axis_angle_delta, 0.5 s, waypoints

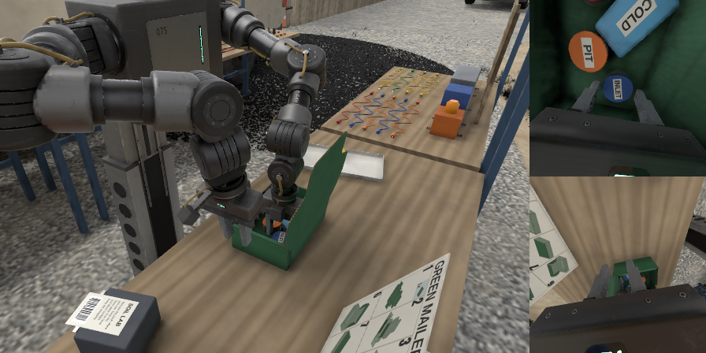R 494 -289 1027, -1 19 -98, -100 -1 0, 30. L 480 -61 847, 0 0 -100, 100 1 0, 63. Base. Camera 784 -698 1483, -41 73 -54, 86 50 2

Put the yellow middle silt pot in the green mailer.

right position: 0.0 0.0 0.0
left position: -0.3 3.9 9.0; rotation: 0.08 0.41 -0.91 0.6
base: 0.0 0.0 0.0
